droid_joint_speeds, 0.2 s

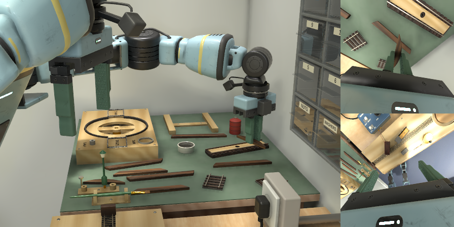R joints 135 25 -67 103 -69 115 -95, 421 -95 1119, 0 0 -100, 0 -100 0, 110. L joints 126 46 -103 53 98 -85 -35, 630 471 885, 0 0 -100, 65 76 0, 16. Torso joints 365. Base. Camera 693 -650 1316, -24 92 -31, 97 25 0

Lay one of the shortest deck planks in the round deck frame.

[-0.01, 0.00, -0.01, 0.01, -0.01, -0.01, 0.00, 0.00, 0.04, 0.03, -0.08, 0.06, 0.04, 0.03, -0.06, 0.90, 0.006, 0.000, 0.000, 0.00]
